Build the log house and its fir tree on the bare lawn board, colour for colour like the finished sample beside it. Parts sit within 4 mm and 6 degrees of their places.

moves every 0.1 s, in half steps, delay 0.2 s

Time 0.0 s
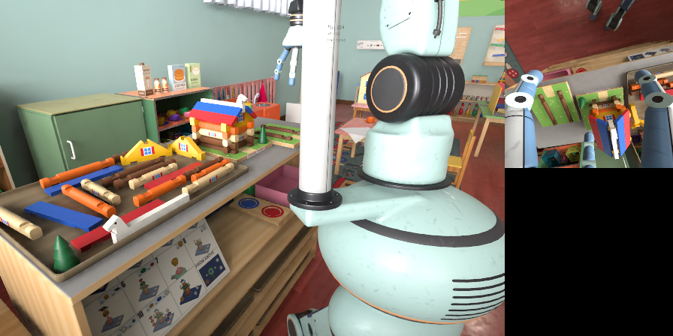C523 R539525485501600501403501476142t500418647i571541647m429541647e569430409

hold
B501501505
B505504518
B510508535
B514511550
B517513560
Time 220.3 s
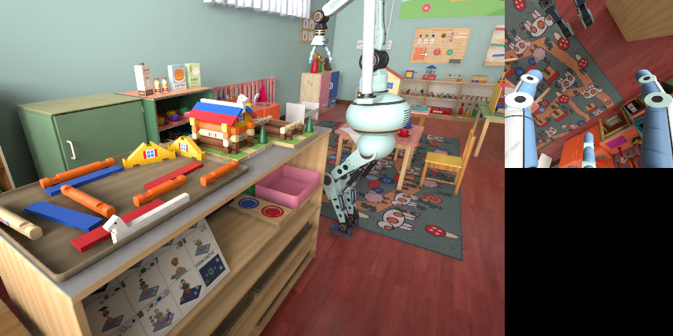C523 R600523736500600500401500517142t500418647i571541647m429541646e657426676

B514500521
B510500514
B505500507
B503500502
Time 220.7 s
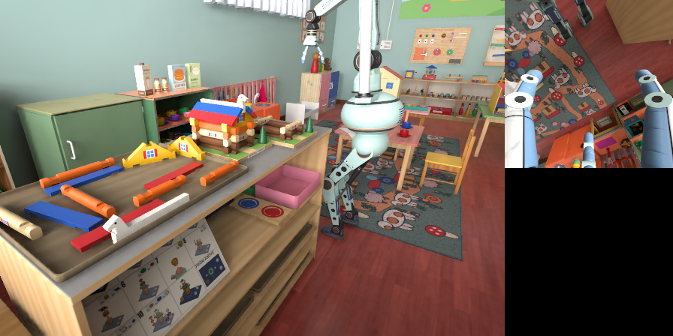C523 R592523735500600500401500511142t500418647i571541647m429541646e651426680

B507500500
B516500500
B525500500
B534500500
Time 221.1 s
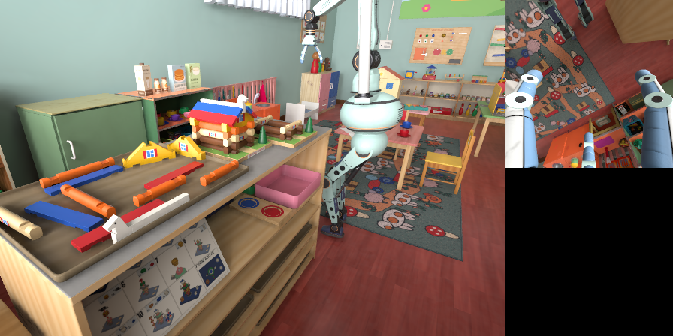C523 R590523736500600500401500511142t500418647i571541647m429541646e648426682

B541500500
B547500500
B553500500
B558500500
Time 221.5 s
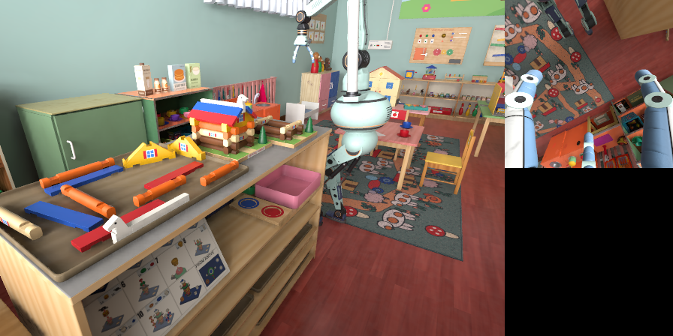C523 R576523747500600500401500511142t500418647i571541647m429541646e634426692

B563500500
B566499500
B568499499
B569500499
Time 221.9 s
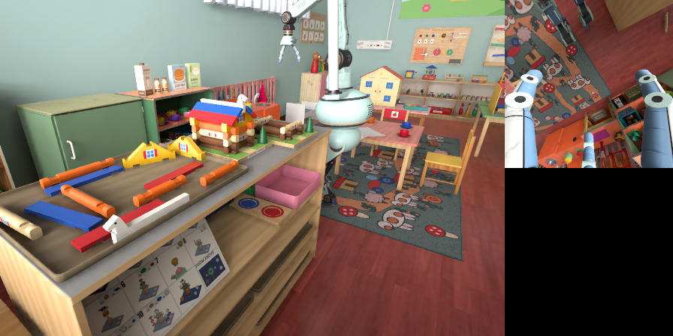C523 R554523763500600500401500511142t500418647i571541647m429541646e612426709

B569500500
B568500500
B566500500
B562500500
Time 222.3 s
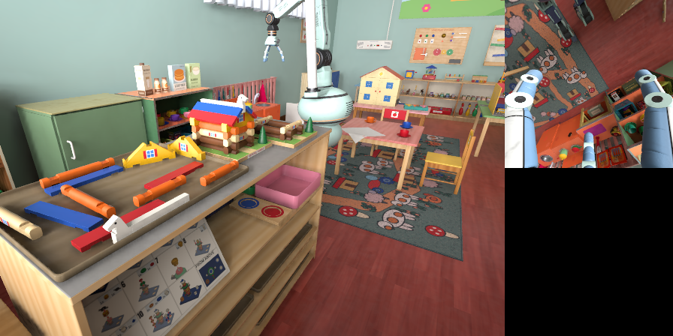C523 R529523782500600500401500511142t500418647i571541647m429541646e587426727

B558500500
B554500499
B549500499
B542500500
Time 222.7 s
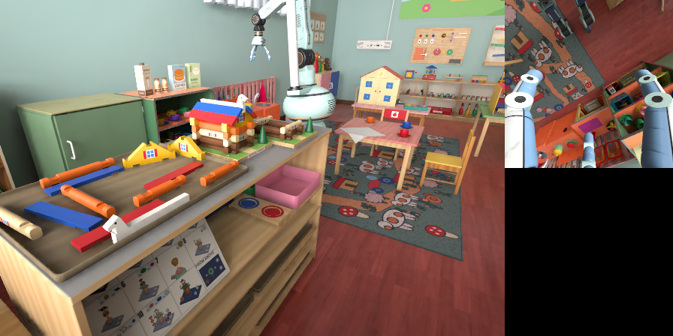C523 R508523797500600500401500511142t500418647i571541647m429541646e566426742

B534500500
B527500500
B519500500
B510500500
